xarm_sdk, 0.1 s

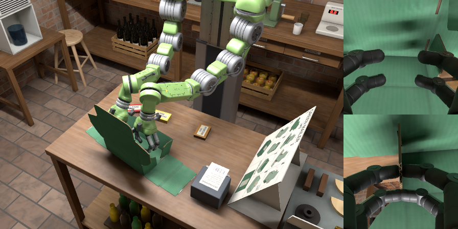R 701 -123 65, 57 -10 -82, 19 98 1, 0, tips 18 -7 129, 18 7 130, -18 5 130, -18 -5 130. L 685 48 81, 28 -3 -96, 9 100 0, 39, tips 18 27 130, 18 -27 130, -18 -27 131, -18 27 130. Base. Camera 1350 647 1071, -61 -41 -67, -55 83 -1
right.set_servo_cartesian([700.7, -122.5, 65.4, 179.6, 35.4, 169.0])
right.set_gripper_position(0)
right.move_thumb(18.4, -6.6, 128.8)
right.move_index(18.4, 7.4, 130.3)
right.move_middle(-18.4, 5.0, 129.9)
right.move_ring(-18.4, -4.7, 130.2)
left.set_servo_cartesian([685.4, 47.6, 81.4, -179.9, 16.3, 174.9])
left.set_gripper_position(261)
left.move_thumb(18.4, 27.5, 130.3)
left.move_index(18.4, -27.3, 130.5)
left.move_middle(-18.4, -27.4, 130.5)
left.move_ring(-18.4, 27.4, 130.4)
base.move(0.0, 0.0, 0.0)

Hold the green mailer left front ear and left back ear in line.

right.set_servo_cartesian([702.1, -124.6, 51.5, 180.1, 34.7, 169.2])
right.move_thumb(17.9, 9.1, 117.3)
right.move_index(18.4, -18.5, 110.1)
right.move_middle(-18.4, -21.2, 108.6)
right.move_ring(-18.4, 21.6, 108.8)
left.set_servo_cartesian([674.2, 80.3, 111.4, -180.0, 11.1, 173.3])
left.set_gripper_position(268)
left.move_thumb(18.4, 27.5, 130.1)
left.move_index(18.4, -28.1, 130.2)
left.move_middle(-18.4, -28.0, 130.5)
left.move_ring(-18.4, 28.1, 130.4)
base.move(0.1, 0.0, 0.0)
